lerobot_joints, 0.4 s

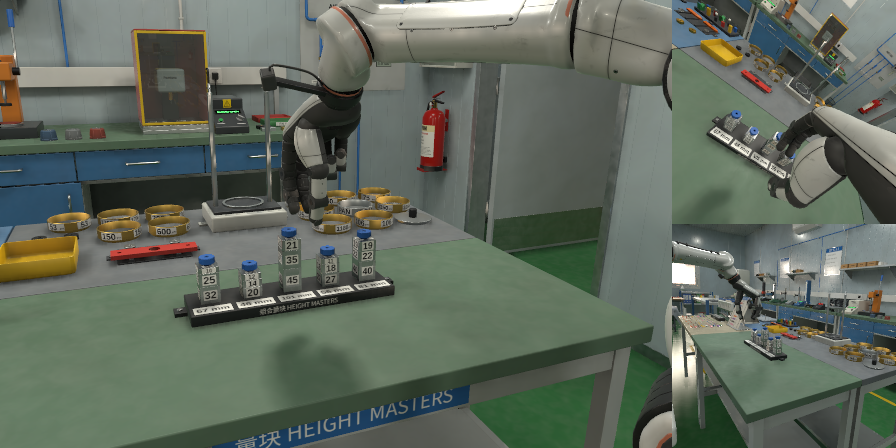R joints -30 0 91 -40 69 17, 578 245 985, -1 0 -100, 100 -1 -1, 49, tips 21 31 176, 34 102 178, 9 102 178, -14 57 94, -30 55 84. Torso joints 267. Base. Camera -243 532 1219, 89 -36 -29, -38 -93 1
{"j1.pos": -30.1, "j2.pos": -0.3, "j3.pos": 90.6, "j4.pos": -39.7, "j5.pos": 69.5, "j6.pos": 17.2, "grip.pos": 36, "thumb_x.pos": 21.0, "thumb_y.pos": 31.3, "thumb_z.pos": 176.4, "index_x.pos": 33.8, "index_y.pos": 101.9, "index_z.pos": 177.9, "middle_x.pos": 9.1, "middle_y.pos": 101.9, "middle_z.pos": 177.7, "ring_x.pos": -13.7, "ring_y.pos": 56.8, "ring_z.pos": 93.9, "little_x.pos": -30.3, "little_y.pos": 55.1, "little_z.pos": 84.4, "t1.pos": 266.7, "forward.pos": 0.0, "left.pos": 0.0, "turn_left.pos": 0.0}

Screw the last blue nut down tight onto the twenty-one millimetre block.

{"done": true}
